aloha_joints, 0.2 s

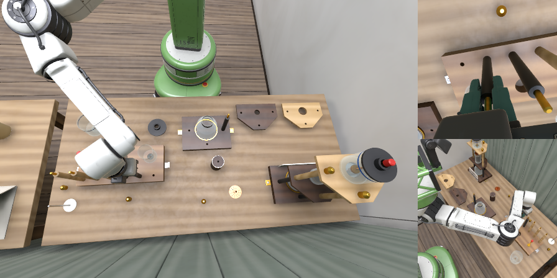R joints 49 79 -107 92 78 -74 39, 883 -91 865, 0 0 -100, 14 -99 0, 17. Torso joints 471. Base. Camera 959 145 1541, -31 4 -95, -7 100 7
[0.854, 1.378, -1.871, 1.608, 1.359, -1.283, 0.678, 0.18, 0.471, 0.000, 0.000, 0.000]

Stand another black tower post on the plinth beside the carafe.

[0.858, 1.384, -1.867, 1.619, 1.362, -1.289, 0.683, 0.00, 0.471, 0.000, 0.000, 0.000]
